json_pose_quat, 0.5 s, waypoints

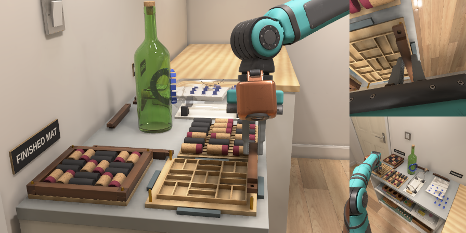R 502 627 72, -6 25 -97, -98 -20 0, 17. Camera 338 1398 405, 38 -87 -32, -92 -39 -3
{"arm": {"position": [0.502, 0.627, 0.072], "rotation": [0.080, -0.769, 0.626, 0.102], "gripper": 0.017}}

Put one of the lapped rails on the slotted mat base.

{"arm": {"position": [0.501, 0.627, 0.063], "gripper": 0.000}}
